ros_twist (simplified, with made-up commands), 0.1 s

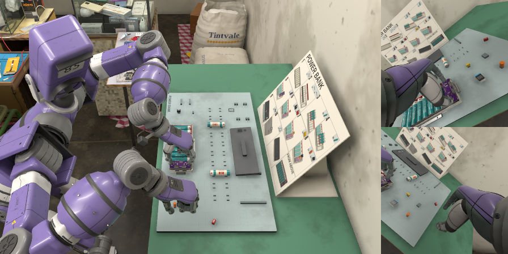R 478 -318 122, 0 0 -100, 99 17 0, 24, tips 15 20 124, 15 74 126, 6 44 75, -10 40 66. L 468 -89 48, -1 1 -100, -100 0 1, 30, tips 15 -15 124, 16 -76 126, 6 -45 63, -10 -43 55. Base. Camera 509 -857 911, -1 73 -68, 100 0 -1

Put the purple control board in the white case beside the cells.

right_twist: {linear: {x: 0.000, y: 0.000, z: 0.000}, angular: {x: 0.00, y: 0.00, z: 0.00}}
right_gripper: {position: 0.023}
right_thumb: {thumb_x: 0.000, thumb_y: 0.000, thumb_z: 0.000}
right_index: {index_x: 0.000, index_y: 0.000, index_z: 0.000}
right_middle: {middle_x: 0.000, middle_y: 0.000, middle_z: 0.000}
right_ring: {ring_x: 0.000, ring_y: 0.000, ring_z: 0.000}
left_twist: {linear: {x: 0.000, y: 0.000, z: 0.000}, angular: {x: 0.00, y: 0.00, z: 0.00}}
left_gripper: {position: 0.015}
left_thumb: {thumb_x: 0.000, thumb_y: 0.000, thumb_z: 0.000}
left_index: {index_x: 0.000, index_y: 0.000, index_z: 0.000}
left_middle: {middle_x: 0.000, middle_y: 0.000, middle_z: 0.000}
left_ring: {ring_x: 0.000, ring_y: 0.000, ring_z: 0.000}
cmd_vel: {linear: {x: 0.000, y: 0.000}, angular: {z: 0.00}}
